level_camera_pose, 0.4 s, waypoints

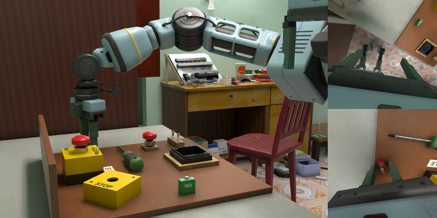R -210 270 940, 0 100 -1, 66 -1 -75, 36. L 267 38 600, 0 100 0, -61 0 79, 110. Base. Camera 312, 0 19 98, 100 1 0
R448567485500600499566499425036 L567509400500600500439500579110 B500500500

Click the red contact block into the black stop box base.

R448567485500600499566499425000
